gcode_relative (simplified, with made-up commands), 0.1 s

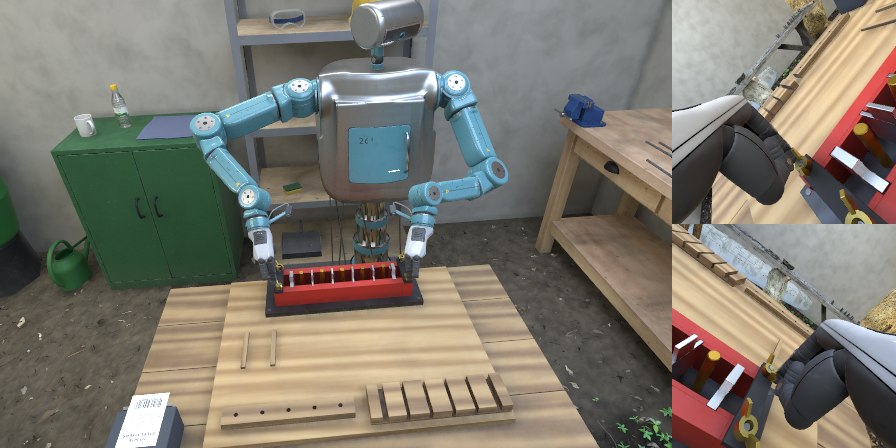R 507 -343 959, 18 13 -98, 98 -2 18, 0, tips 21 44 80, 16 54 126, 6 43 74. L 538 21 958, 17 -5 -98, -94 30 -18, 0, tips 21 -44 80, 18 -47 123, 6 -43 74. Base. Camera 1385 -223 1716, -83 5 -56, 8 100 -3

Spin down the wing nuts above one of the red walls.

T1 M100 (index) 1.0 -0.9 -1.0
T2 G91 G1 X-0.8 Y-1.7 Z-0.8
T2 M100 (index) 1.0 5.9 -1.9
